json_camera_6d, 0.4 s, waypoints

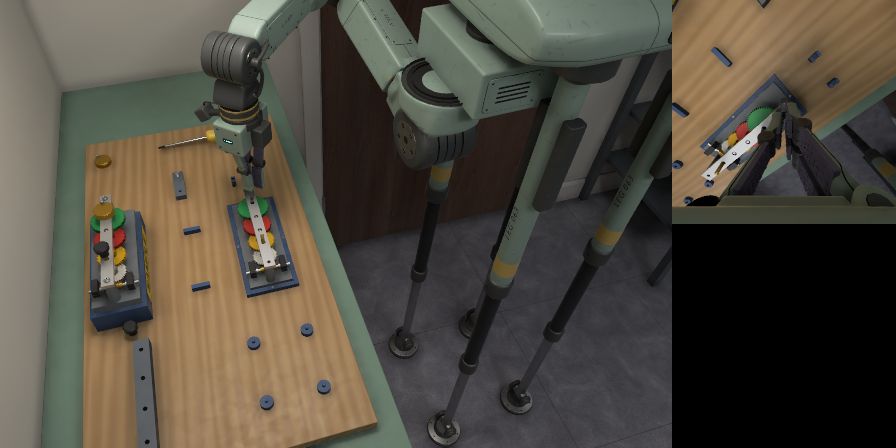R -153 -78 998, -1 67 74, 44 -67 60, 3. Base. Camera 791, 1 -67 -74
{"arm": {"position": [-0.153, -0.078, 0.998], "rotation": [-0.899, -0.328, 0.289, 0.437, -0.668, 0.603], "gripper": 0.003}, "base": [0.000, 0.000, 0.000]}

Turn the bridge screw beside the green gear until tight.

{"arm": {"position": [-0.157, -0.076, 0.995], "rotation": [-0.260, -0.719, 0.645, 0.966, -0.190, 0.177], "gripper": 0.007}, "base": [0.000, 0.000, 0.000]}
